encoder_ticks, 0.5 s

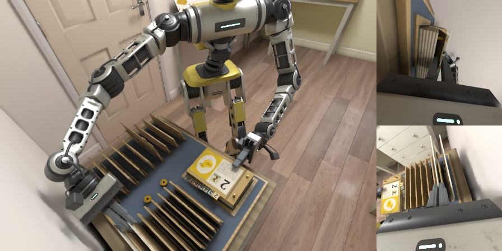R joints 65 58 -63 40 -55 65 -62, 588 -472 138, 55 51 -66, 53 -82 -20, 3. L joints 27 13 -62 77 4 11 -65, 483 -123 62, 54 -84 1, -1 1 100, 11. Torso joints 386. Base. Camera 804 -340 642, -69 14 -71, 28 96 -7
2783,2704,1330,2506,1426,2789,1348,3,2356,2191,1347,2921,2096,2169,1313,11,386,0,0,2048

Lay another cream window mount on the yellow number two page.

2869,2804,1311,2719,1333,2774,1524,0,2380,2211,1321,2960,2104,2098,1334,10,386,0,0,2048
